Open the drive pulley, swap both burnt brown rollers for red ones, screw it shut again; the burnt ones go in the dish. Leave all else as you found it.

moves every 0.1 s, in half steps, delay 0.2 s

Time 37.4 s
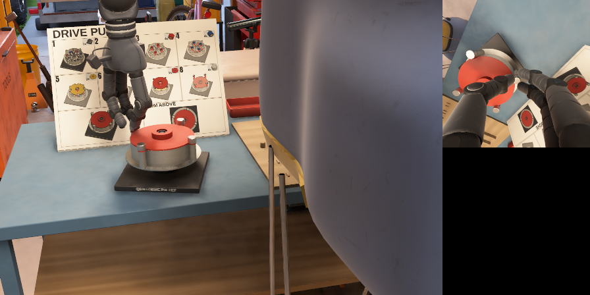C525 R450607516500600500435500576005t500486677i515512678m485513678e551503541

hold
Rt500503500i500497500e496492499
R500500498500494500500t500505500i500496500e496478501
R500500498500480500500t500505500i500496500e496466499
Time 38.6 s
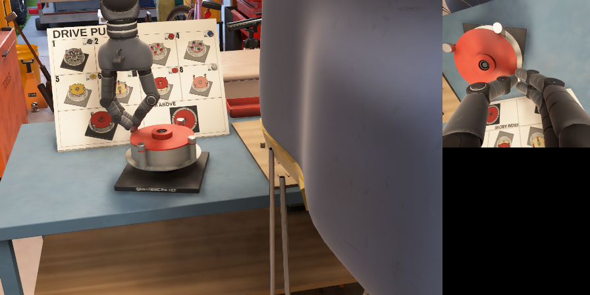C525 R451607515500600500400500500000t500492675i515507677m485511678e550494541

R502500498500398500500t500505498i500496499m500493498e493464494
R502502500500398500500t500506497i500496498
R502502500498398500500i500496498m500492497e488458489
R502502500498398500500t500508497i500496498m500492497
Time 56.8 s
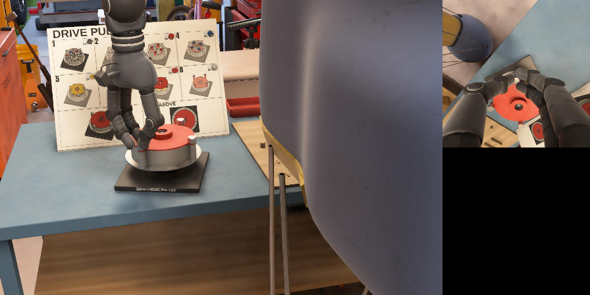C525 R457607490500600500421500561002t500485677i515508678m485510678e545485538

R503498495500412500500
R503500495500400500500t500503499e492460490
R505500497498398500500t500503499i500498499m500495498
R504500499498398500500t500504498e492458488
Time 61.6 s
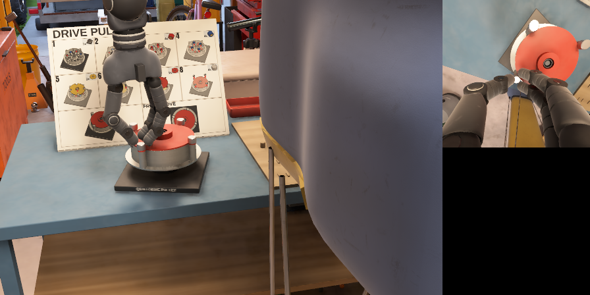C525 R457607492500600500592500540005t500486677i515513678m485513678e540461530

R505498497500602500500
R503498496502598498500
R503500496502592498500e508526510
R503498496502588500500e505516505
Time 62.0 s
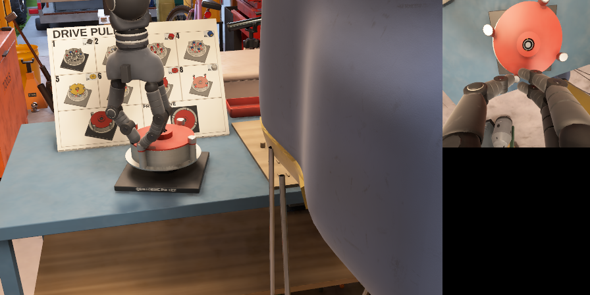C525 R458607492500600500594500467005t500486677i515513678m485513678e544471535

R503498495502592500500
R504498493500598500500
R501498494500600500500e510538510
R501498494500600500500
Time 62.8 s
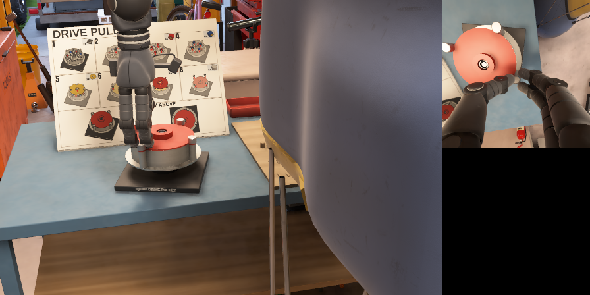C525 R459607491500600500482500402005t500486677i515513678m485513678e548485539

R497498495502598500500e504532503
R497500493502598500500
R495498495502596500500
R497498495500596500500e500530500
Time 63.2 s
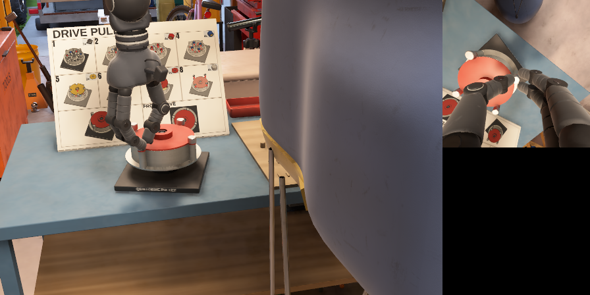C525 R459607490500600500427500432005t500486677i515513678m485513678e549493540

R496498497500594500500e494490499
R496500499502592500500e492484498
R495500497502594500500
R496500497500598500500
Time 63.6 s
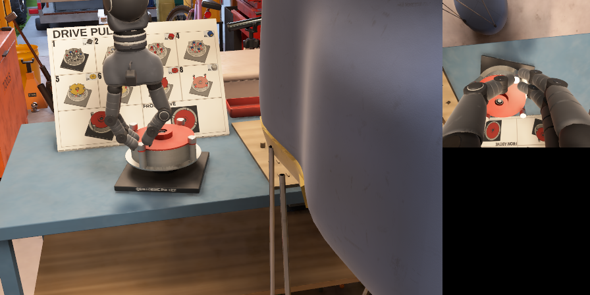C525 R458607490500600500400500504005t500486677i515513678m485513678e549496540

R498500502500588500500e504528501
R498500500500552500500
hold
R501500496
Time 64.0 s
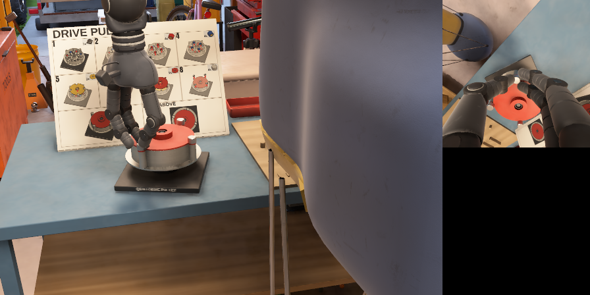C525 R457607491500600500423500564005t500486677i515513678m485513678e549500540

Rm500499500
Rt500505500i500495500
R500498498502498500500e498488500
R500500498500492500500t500502500i500495500e494468499
R498498498500478500500t500504498i500498499m500496499e492464498
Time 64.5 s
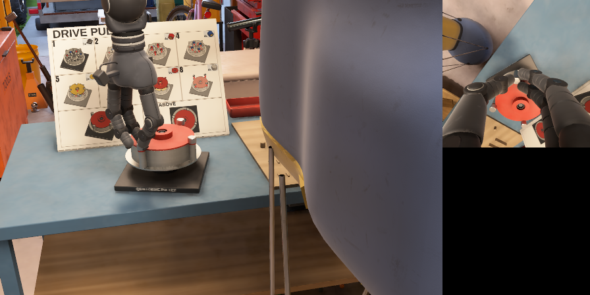C525 R457607490500600500424500565004t500486677i515512678m485513678e549501540

R500500498500460500500t500504497i500499498m500495498e500488500
R502500498500432500500t500506498i500498499m500495499
R505500497498410500500t500505498i500498499m500495498
R505500497500400500500t500505499
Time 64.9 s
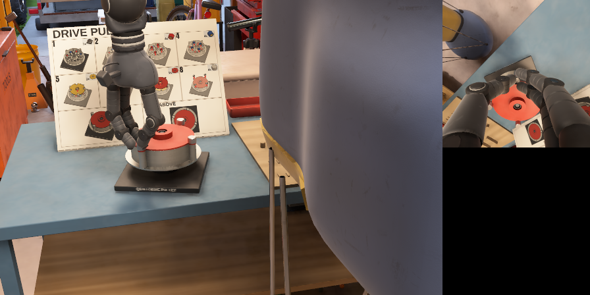C525 R457607490500600500415500552000t500490676i515507677m485511678e548495539

R505500497500398500500t500505498i500497499m500494498e496462497
R504500499500398500500
R502500498498398500500t500505498i500496499m500493498
R502500498498398500500t500506497i500496498m500492497
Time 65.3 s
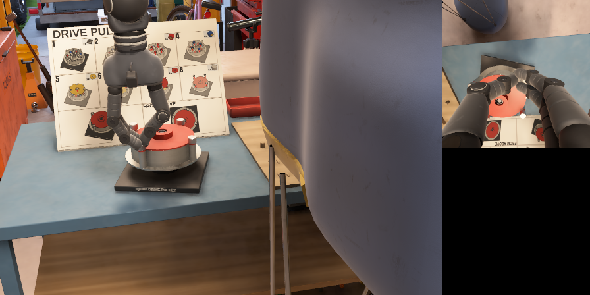C525 R458607490500600501401500485000t500492675i515506677m485511678e547489539

R502502500500398500500t500507497i500496498e493458493
R502502500500398500500t500508497i500496498m500492497
R502502500500398500500t500509496i500496498m500491496
R500502502498398500500i500495498
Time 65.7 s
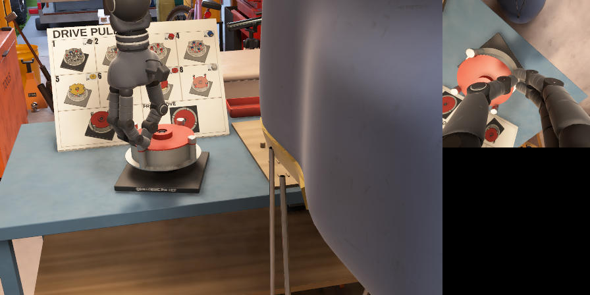C525 R459607491500600500437500422000t500492675i515505676m485510678e546481538

R500502502498398498500t500510496m500490496e485462485
R498502502500398500500t500511495i500494497m500489495
R498502500500398500500e487456483
R498502500500398500500
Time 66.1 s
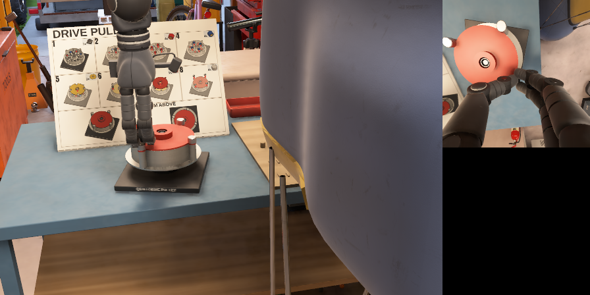C525 R459607492500600500508500400000t500493675i515505676m485510678e544472535

R496502499498398498500i500494497
R496502499498398500500e480458476
R496502499500398500500
R496502497500398500500
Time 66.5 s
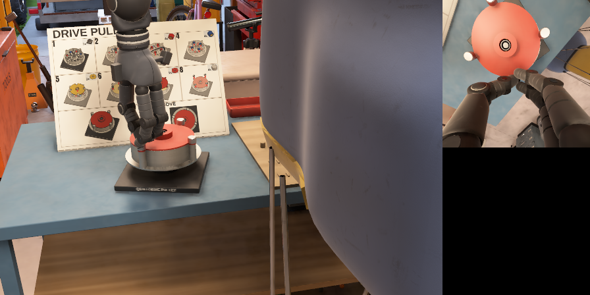C525 R459607492500600500573500432000t500493675i515504676m485511678e541462531

R496502497500396500500
R496502497500396500500e475458464
R497502495500394500500
R497502495500394498500
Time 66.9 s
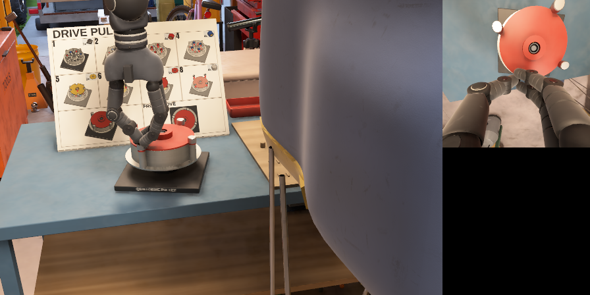C525 R458607493500600500600500501000t500493675i515504676m485511678e537453525

R497500495500394500500
R497500495500394500500e470462455
R499500496500396500500
R499500496500404500500
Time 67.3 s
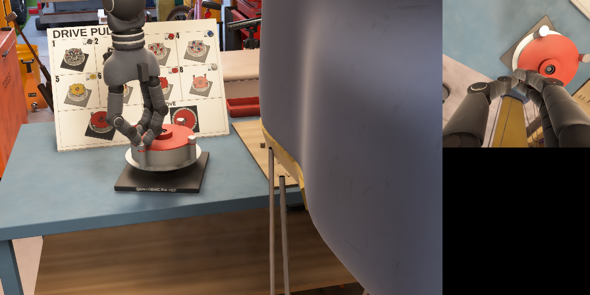C525 R457607492500600500570500571000t500493675i515504676m485511678e531443516

R499500496500412500500
R499500496500416500500e481486472
R501500496500416500500e496504499
R501500496500416500500e500504502
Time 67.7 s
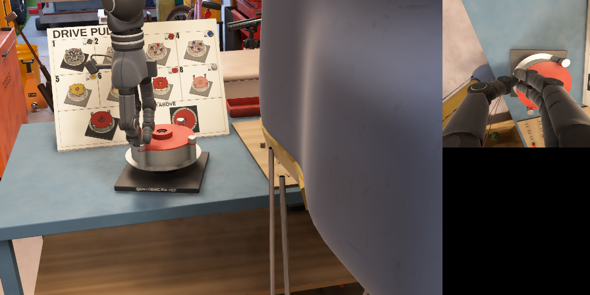C525 R457607491500600500507500600000t500493675i515504676m485511678e525436507

R501502496500428500500e500504502
R498502498500460500500
hold
hold
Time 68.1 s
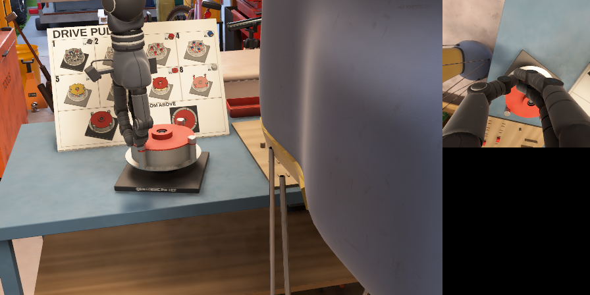C525 R457607490500600500450500587000t500493675i515504676m485511678e525435506

R498500500e505514515
R498498500500508500500t500508496i500497498m500491496e514522529
R498498500500528500500t500500499i500503500m500496498e528544553
R498498500502550502500t500494501i500508502m500501500e539564569
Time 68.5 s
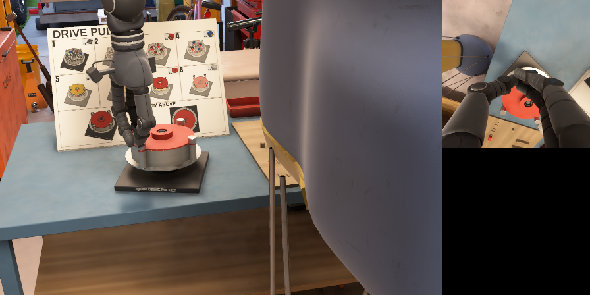C525 R457607490500600500445500584000t500493675i515504676m485511678e525435507

R500498500502576502500t500493502i500508502m500502500
R500498502502596500500t500493502m500503500
R500498500502606500500t500495502
R500498500502606500500t500498501m500501500
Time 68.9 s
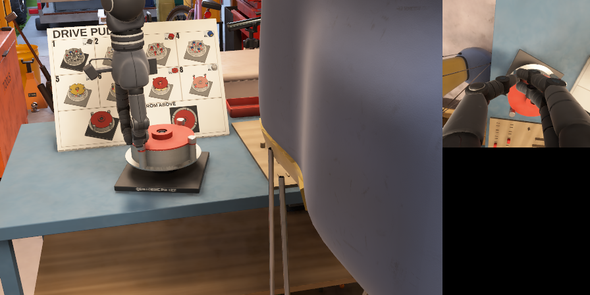C525 R457607491500600500476500597000t500488676i515510677m485511678e532445518

R502498500502604500500t500501500
R504498503500604500500
R504498501500604500500
R504500499502604500500
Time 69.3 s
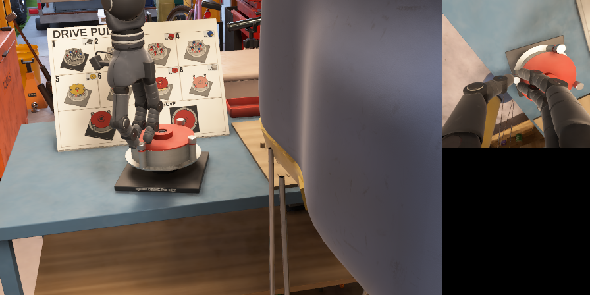C525 R457606492500600500551500586006t500485677i515513678m485513678e537456526

R504500499502604500500
R505498497502604498500e516544522
R504498499502602498500
R505498495502598500500
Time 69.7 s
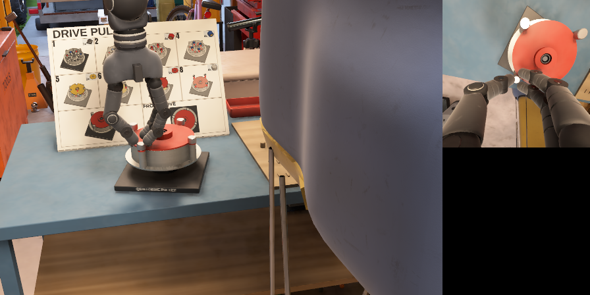C525 R458607492500600500596500526005t500486677i515513678m485513678e542466533

R505500497502592500500e512530513
R503498496500588500500e505514505
R503498495500590500500
R503498495502594500500
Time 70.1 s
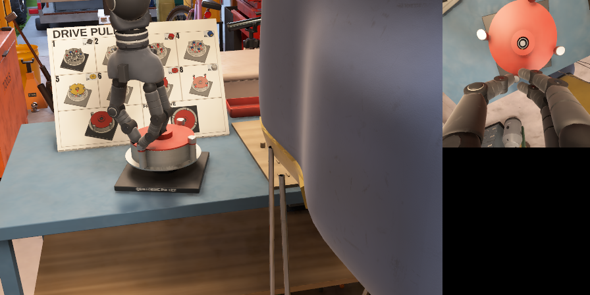C525 R459606492500600500590500456005t500486677i515513678m485513678e545474536

R501498494502598500500
R502500492500600500500e507542507
R500500492500600500500e505538505
R499498494500600498500e505540505
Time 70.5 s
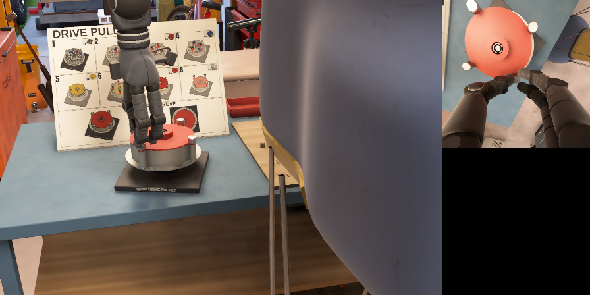C525 R459606492500600500541500409005t500486677i515513678m485513678e547481538

R499498494500600500500
R499498494502600500500
R499500494502600498500e500534502
R495498493502600498500
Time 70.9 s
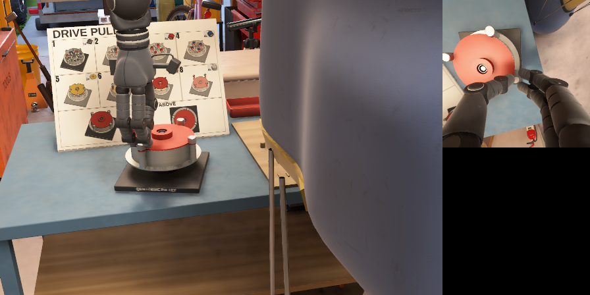C525 R459606491500600500469500405005t500486677i515513678m485513678e549489540

R495498495502596500500
R495498495502592500500e504528501
R497498495500588500500
R496500497500588500500e492484498
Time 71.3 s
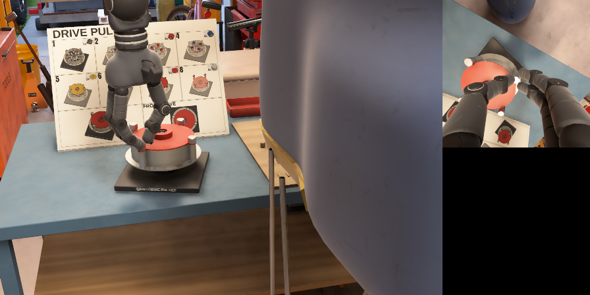C525 R459606490500600500413500450005t500486677i515513678m485513678e549496540

R496502497502588500500
R496498499502592500500
R496500499500596500500
R498500502500588500500e504526501
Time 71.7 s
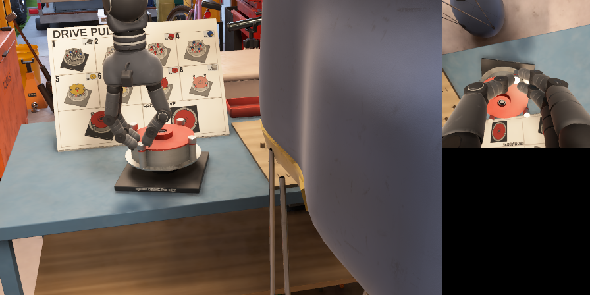C525 R458606490500600501401500513005t500486677i515513678m485513678e548496539

R496500497502552500500
R498498498
hold
hold
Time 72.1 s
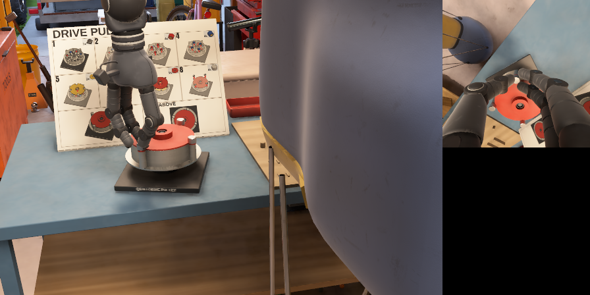C525 R457607491500600500424500565005t500486677i515513678m485513678e549501540

R500498498500498500500t500506499i500496500m500495500e500492500
R500500498500494500500e500478502
R500500498500482500500t500501500i500496500m500501500e496464499
R503500496500464500500t500501500i500501500m500499500
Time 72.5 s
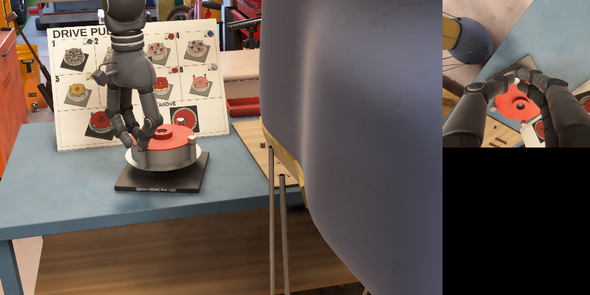C525 R457607490500600501424500565004t500486677i515513678m485513678e548500539

R503500496498436500500t500506498i500497499m500494498
R503502495498412500500t500511495i500493497m500490496
R503500496498402500500t500513494i500490496m500487495
R503500496498398500500
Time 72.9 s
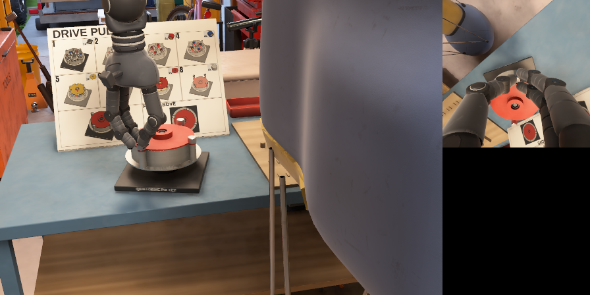C525 R457607490500600501409500542000t500490676i515509678m485511678e547494539

R503500496498398500500
R503500496500398500500
R502500498500396500500
R502500498498396500500e497462495
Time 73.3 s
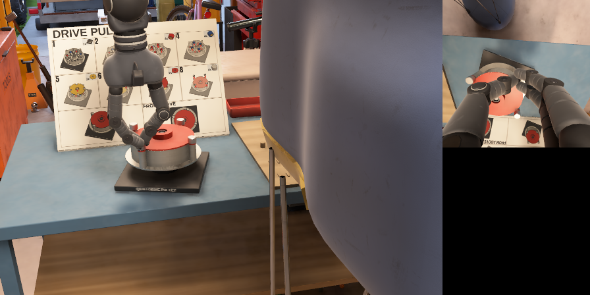C525 R458607490500600500404500471000t500493675i515505676m485511679e547488539

R502500498498398500500
R502500498498398500500
R500500500498398500500e492460490
R500500500500398500500
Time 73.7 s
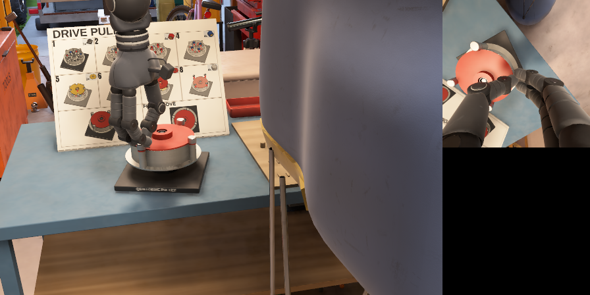C525 R459607491500600500450500414000t500493675i515505676m485511679e546480537

R500500500500398500500
R498500500498398500500
R498500500498398500500e487460483
R498500500498398500500
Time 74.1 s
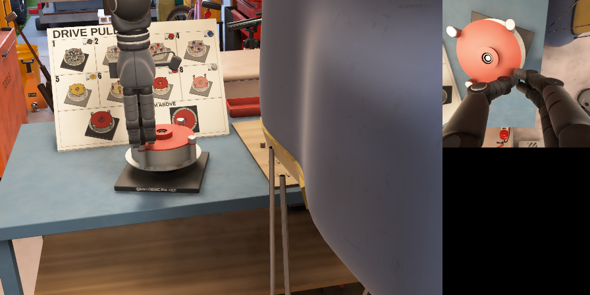C525 R459607492500600501522501402000t500493675i515505676m485511679e544471535

R496500497500398500500
R496500497500398500500e480458476
R496500497500398500500
R496500497498396498500
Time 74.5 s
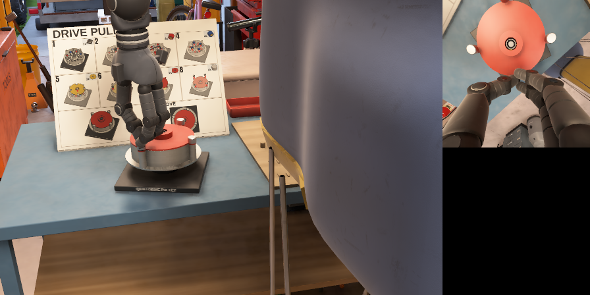C525 R459607493500600500582500443000t500493675i515505676m485511679e541462531

R497500495498394498500e474460466
R497500495500394500500
R497500495500394500500
R497500495500394500500e471460460
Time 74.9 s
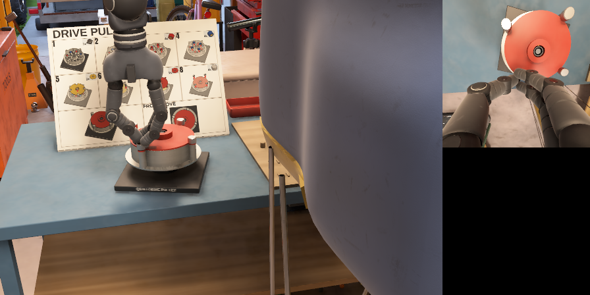C525 R458607493501600500599499516000t500493675i515505676m485511679e536452524

R497500493498394500500
R497500493498394500500
R499500494500392500500e471464451
R499500494500390500500
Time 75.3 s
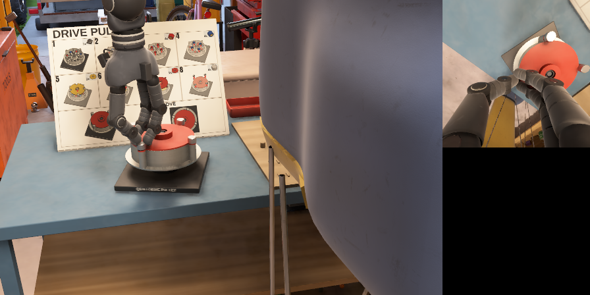C525 R457607492500600500559500581000t500493675i515505676m485511679e530442515

R501500494500398500500e478478465
R501500496498408500500e495498495
R501500496498416500500e499506504
R501500496500444500500
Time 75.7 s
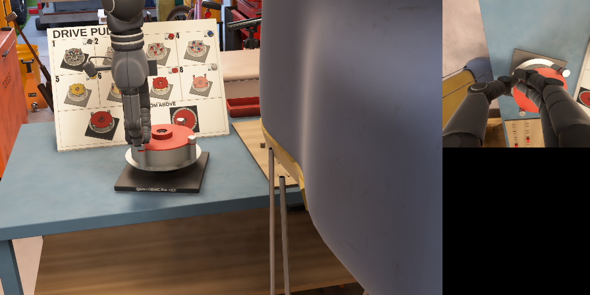C525 R457607491500600501484499599000t500493675i515505676m485511679e525435506

R500500498500476500500
R498500498500496500500
hold
hold
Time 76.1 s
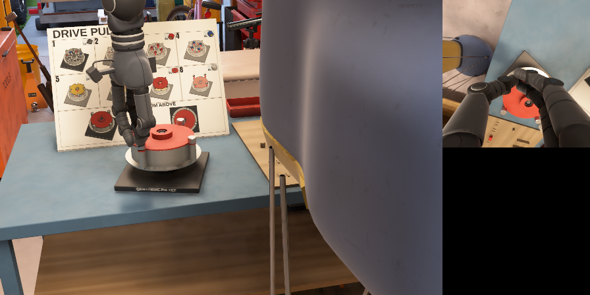C525 R457607490500600500445500584000t500493675i515505676m485511679e524434505

Rt500508496i500498498m500490495e505512513
R498498498502506500500t500500499i500503500m500496497e511520525
R498498498500524500500t500494501i500507502m500501499e525538548
R498498500500546502500t500493502i500507503m500502500e539558569
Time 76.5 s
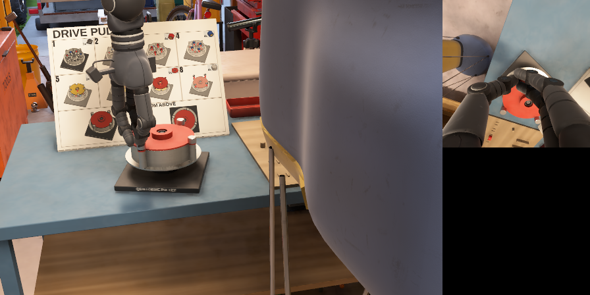C525 R457607490500600500445500584000t500493675i515505676m485511679e525435506

R500498500500572502500t500492502i500505502e539566569
R502496502502592500500t500496501m500502500
R502496502502602500500t500499500
R500498500502604500500
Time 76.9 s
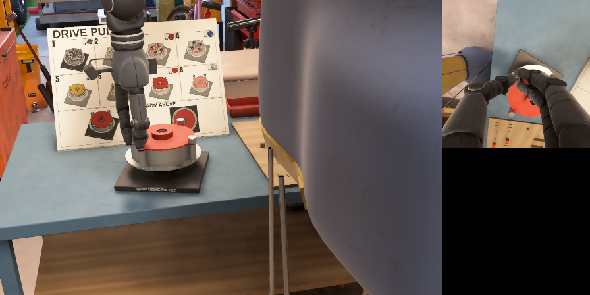C525 R457607491500600500474500596003t500486676i515512678m485512678e531444517

R502498500502606500500
R504498501500606500500
R504500503500604500500
R504500501500604498500
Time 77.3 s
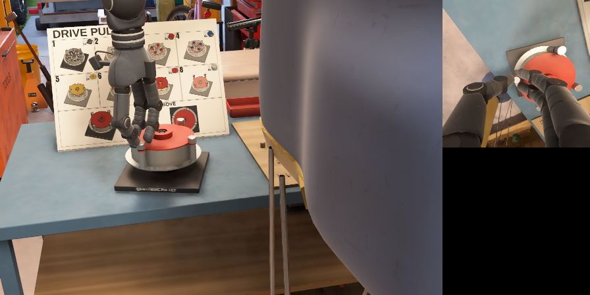C525 R457606492500600500539500592005t500485676i515512678m485513678e537454526

R504498499502604498500m500499500e514546521
R505498497502602500500
R503498495502602500500
R505500497502600500500
